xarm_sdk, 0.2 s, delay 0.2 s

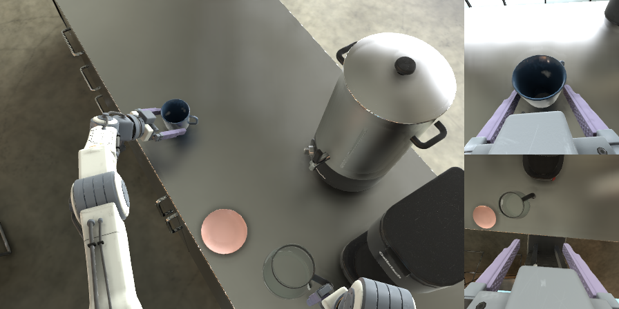R 599 113 348, 0 0 -100, 0 -100 0, 80. L 613 771 54, 75 13 -64, 17 -99 0, 80. Camera 426 171 1084, 24 36 -90, 85 -52 2
right.set_servo_cartesian([598.7, 113.1, 348.1, -180.0, 0.0, 0.0])
right.set_gripper_position(850)
left.set_servo_cartesian([612.7, 770.7, 53.7, -179.8, -49.9, 9.4])
left.set_gripper_position(850)

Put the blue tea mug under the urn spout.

right.set_servo_cartesian([598.7, 112.9, 348.2, -180.0, 0.0, 0.0])
left.set_servo_cartesian([632.9, 774.5, 35.3, -179.6, -50.0, 9.5])
